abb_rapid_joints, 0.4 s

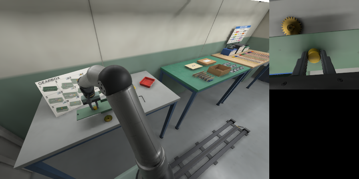R joints -15 29 4 93 -3 59 21, 555 168 114, 0 0 -100, 1 100 0, 27. Torso joints 486. Base. Camera 10 112 650, 70 -35 -62, -45 -90 0
MoveAbsJ [-14.8,28.6,4.4,92.8,-2.6,58.7,20.5], vmax, fine, tool0;
g_MoveTo 27.5;
Set_torso [486.4];
Set_base [0.0,0.0,0.0];

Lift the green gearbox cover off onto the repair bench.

MoveAbsJ [-24.4,29.8,5.9,93.8,-3.6,56.5,31.5], vmax, fine, tool0;
g_MoveTo 17.4;
